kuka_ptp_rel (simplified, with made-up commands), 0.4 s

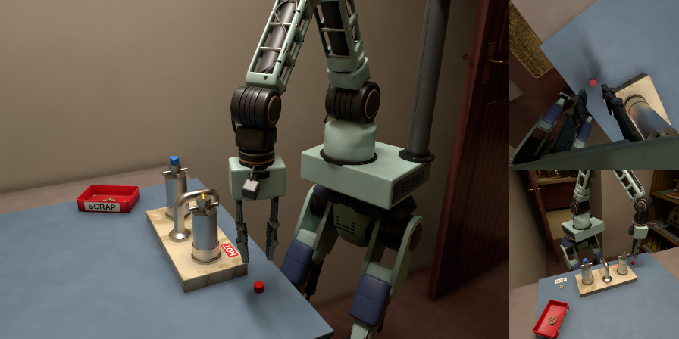R joints -5 25 8 112 -5 44 143, 465 87 108, -1 0 -100, 80 -60 -1, 36. Torso joints 364. Base. Camera 992 601 581, -66 -65 -39, -70 71 0

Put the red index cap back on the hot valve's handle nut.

PTP_REL {A1 -0.41, A2 2.85, A3 -0.09, A4 1.07, A5 -0.85, A6 -3.94, A7 -1.42}
